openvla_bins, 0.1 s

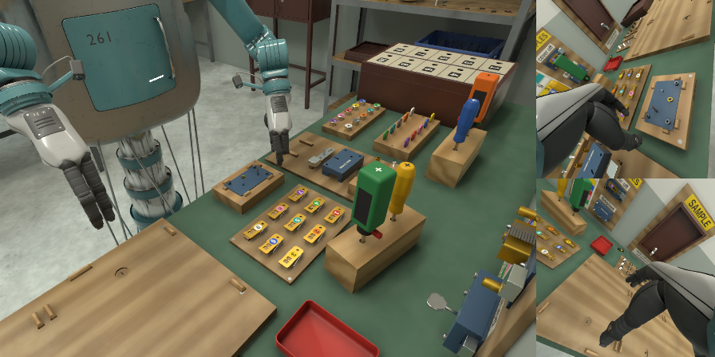R -264 25 490, 3 79 62, 67 44 -60, 96, tips 15 -12 123, 21 106 124, 4 106 125. L 21 -58 784, 3 78 62, -20 -60 77, 27, tips 15 -16 124, 16 -73 125, 6 -43 74. Base. Camera 1317, -3 -79 -61

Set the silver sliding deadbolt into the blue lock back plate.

128 128 128 128 128 128 255 128 128 128 128 128 128 128 128 128 133 126 129 128 138 137 65 128 123 128 128 132 127 128 128 127 128 128 128
